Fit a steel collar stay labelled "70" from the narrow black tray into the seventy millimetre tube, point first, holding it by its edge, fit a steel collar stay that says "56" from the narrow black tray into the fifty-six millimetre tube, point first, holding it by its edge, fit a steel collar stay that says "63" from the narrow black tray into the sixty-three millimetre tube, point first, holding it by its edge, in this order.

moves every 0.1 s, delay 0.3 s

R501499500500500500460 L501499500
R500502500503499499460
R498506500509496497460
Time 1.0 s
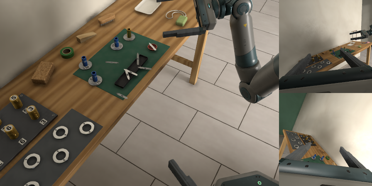C550 R516628439401507490488460591128e614696417 L499623296450507587587503549128e587663191

R495513500517493495460
R492519501525490492460
R490523502530488490472
R490525501532487489500
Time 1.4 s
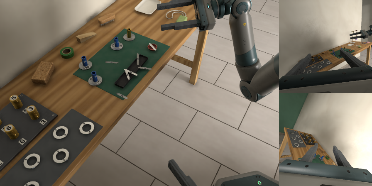C550 R516629439401510488485455588052e615696419 L499623296450507587587503549128e587663191

R490525501532487489500
R489526501533487490500
R489526501533486489500
R489526501533486489500
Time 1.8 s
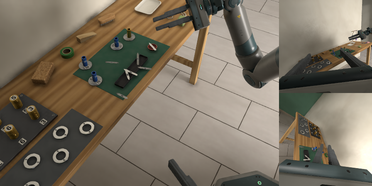C550 R512637439406527481467431564020e619689431 L499623297450507587587503549128e587663191

R490525501533487489500e495471535
R490526501533487489500
R490526501532487490500
R489527501532487489500
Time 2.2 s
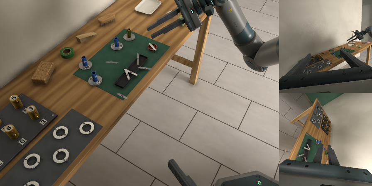C550 R507647440414547480449418527020e621680445 L499623297450507587587503549128e587663191

R489527501533487489500
R489528501533487489500
R490528501533486490500
R490529501532487490500
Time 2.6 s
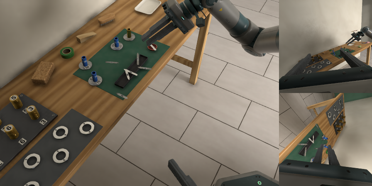C550 R503657440424564490437423486020e619670455 L499623297450507587587503549128e587663191

R490530502532487490500
R489532502532487490500
R489535502532487489500e468466517
R488538502532487489500e463470513
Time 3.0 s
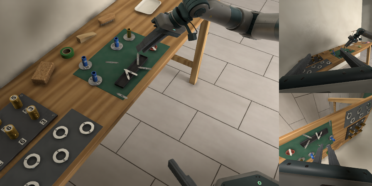C550 R499667441434575506434445449020e614657465 L499623297450507587587503549128e587663191

R489538503528488491500e466480506
R491537503523490493500
R495532502516493495500
R497526502510496497500
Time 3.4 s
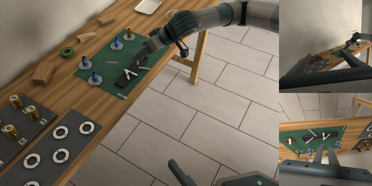C550 R494680442442577526439479424020e604645472 L499623297450507587587503550128e587663191

R499517501505498498500
R500510500
R500504499501499500500
hold
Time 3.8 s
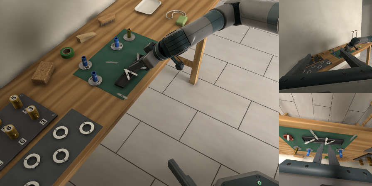C550 R492691443444574536444498417020e597644472 L499623297450507587587503549128e587663191

R501500500
hold
R501499500
hold
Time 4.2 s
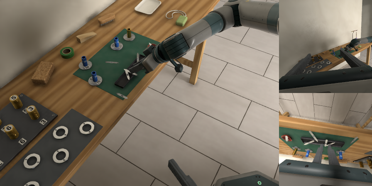C550 R492694443444574536445500416020e596645471 L499623297450507587587503549128e587663191

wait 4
R502497499
hold
hold
R502498499
hold
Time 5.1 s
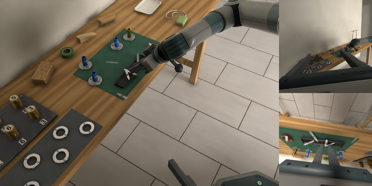C550 R492694443444574536445500416020e596645471 L499623297450507587587503549128e587663191

hold
R501503499
R502507498
R502510497501500500500
R502509497
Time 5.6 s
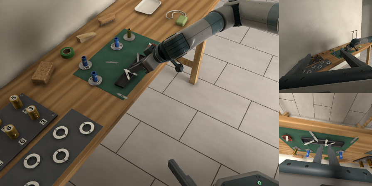C550 R492693443444574536445500416020e597645471 L499623297450507587587503549128e587663191

R501508498
R501507498
hold
R501501499
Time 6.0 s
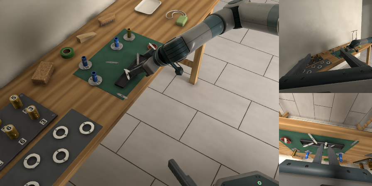C550 R492697442444574537445500416020e597647470 L499623297450507587587503549128e587663191

hold
R501499500500500500497
R501499500500500500496
hold
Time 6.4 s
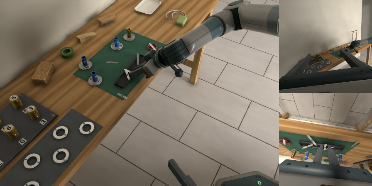C550 R492699442444574537445500416020e597648470 L499623297450507587587503549128e587663191

R501498499500500500497
Re500503498
R501498499500500500497
hold
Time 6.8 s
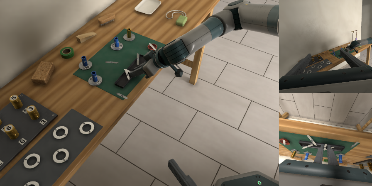C550 R492699442444574537445500416013e597648470 L499623297450507587587503549128e587663191

R501499500500500500497
hold
hold
hold
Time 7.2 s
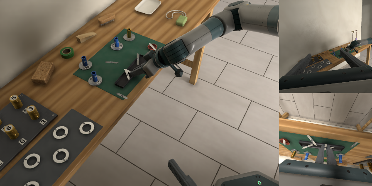C550 R492699442444574537445500416008e597648469 L499623297450507587587503549128e587663191

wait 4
R501497499502500496500
R500496499504499491500
R498495498508499485500
R496494499510499481500
R496494499512498479500
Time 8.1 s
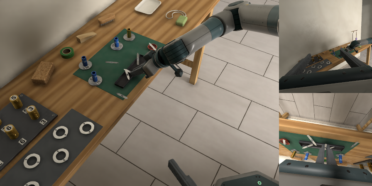C550 R492699442445575537445501416008e597648469 L499623297450507587587503549128e587663191

R497494500512498481500e456497486
R498496501509498486500e468492492
R499497504505499492500e480488498
R500498506e492488503
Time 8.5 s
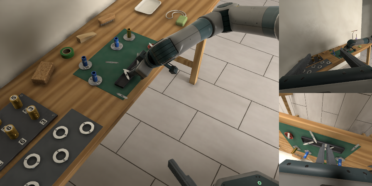C550 R491697442460580545449521417008e583648466 L498623297450507587587503550128e587663191

R501497508e497485507
R501493508498500501500e500479511
R501488509496501501500e501472514
R501480506493504501500e500474512
